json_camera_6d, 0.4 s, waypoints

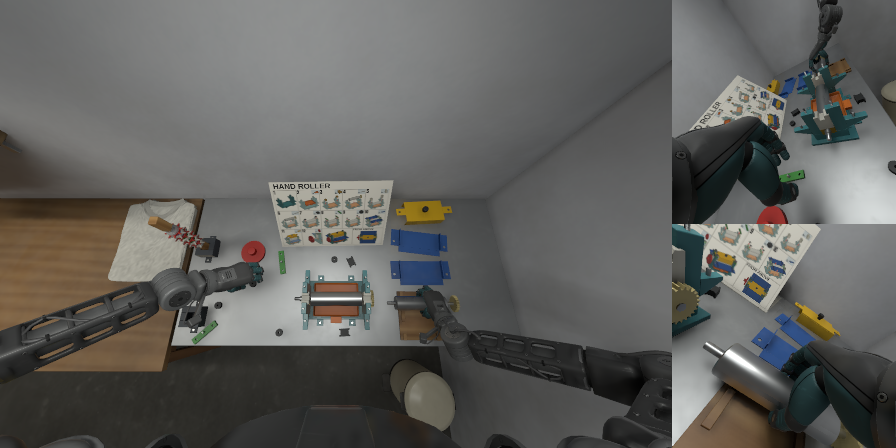R 315 291 830, -1 36 93, 2 -93 36, 43, tips 15 18 124, 24 75 125, 6 76 125, -10 40 61. L -268 183 708, 0 36 93, -88 44 -16, 35, tips 15 -22 124, 21 -72 126, 4 -72 125, -12 -72 121. Base. Head 0 69. Camera 1722, 0 -36 -93
{"right": {"position": [0.315, 0.291, 0.830], "rotation": [-1.000, -0.022, 0.002, 0.021, -0.931, 0.364], "gripper": 0.043, "thumb": [0.015, 0.018, 0.124], "index": [0.024, 0.075, 0.125], "middle": [0.006, 0.076, 0.125], "ring": [-0.010, 0.040, 0.061]}, "left": {"position": [-0.268, 0.183, 0.708], "rotation": [0.469, 0.823, -0.319, -0.883, 0.440, -0.164], "gripper": 0.035, "thumb": [0.015, -0.022, 0.124], "index": [0.021, -0.072, 0.126], "middle": [0.004, -0.072, 0.125], "ring": [-0.012, -0.072, 0.121]}, "base": [0.000, 0.000, 0.000], "head": [0.001, 1.201]}

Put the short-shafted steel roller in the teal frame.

{"right": {"position": [0.292, 0.242, 0.753], "rotation": [-1.000, -0.014, -0.001, 0.013, -0.932, 0.363], "gripper": 0.028, "thumb": [0.017, 0.044, 0.118], "index": [0.023, 0.062, 0.123], "middle": [0.006, 0.063, 0.122], "ring": [-0.010, 0.040, 0.058]}, "left": {"position": [-0.267, 0.183, 0.708], "rotation": [0.468, 0.824, -0.320, -0.884, 0.438, -0.165], "gripper": 0.035, "thumb": [0.015, -0.022, 0.124], "index": [0.021, -0.073, 0.126], "middle": [0.004, -0.072, 0.125], "ring": [-0.012, -0.072, 0.121]}, "base": [0.000, 0.000, 0.000], "head": [0.001, 1.201]}
